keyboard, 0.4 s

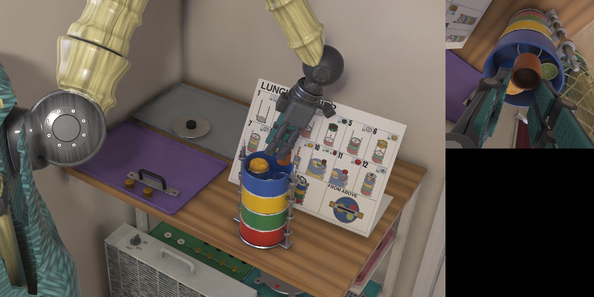R 147 850 1193, -34 94 5, -11 1 -99, 31. Base. Camera 1985, 1 59 81, 100 -2 0

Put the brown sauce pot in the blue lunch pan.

> a1 f6 s1 x6
